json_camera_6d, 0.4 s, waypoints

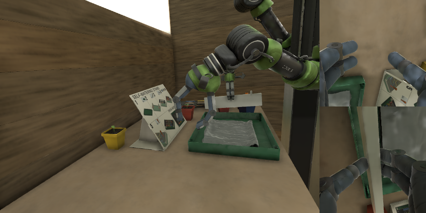R 419 -55 1036, 7 100 1, -40 4 -91, 8, tips 0 -13 145, 12 13 146, -12 13 146. L 86 36 498, -25 93 26, -92 -31 23, 41, tips 0 29 145, 12 -28 147, -12 -28 147. Base. Camera 356, -9 -97 -22
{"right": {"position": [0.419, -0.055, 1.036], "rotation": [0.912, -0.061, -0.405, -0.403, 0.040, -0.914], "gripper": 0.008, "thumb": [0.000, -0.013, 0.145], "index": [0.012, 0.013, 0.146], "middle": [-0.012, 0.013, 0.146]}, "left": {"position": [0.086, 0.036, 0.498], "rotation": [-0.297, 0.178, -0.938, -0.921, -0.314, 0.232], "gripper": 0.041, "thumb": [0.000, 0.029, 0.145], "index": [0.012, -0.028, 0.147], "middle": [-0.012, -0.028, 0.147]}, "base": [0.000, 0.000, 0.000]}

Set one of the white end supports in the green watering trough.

{"right": {"position": [0.424, -0.024, 1.042], "rotation": [0.915, -0.035, -0.402, -0.402, 0.028, -0.915], "gripper": 0.000, "thumb": [0.000, 0.009, 0.133], "index": [0.012, -0.006, 0.137], "middle": [-0.012, -0.005, 0.138]}, "left": {"position": [0.087, 0.036, 0.498], "rotation": [-0.297, 0.178, -0.938, -0.921, -0.314, 0.231], "gripper": 0.041, "thumb": [0.000, 0.030, 0.145], "index": [0.012, -0.029, 0.147], "middle": [-0.012, -0.029, 0.147]}, "base": [0.000, 0.000, 0.000]}
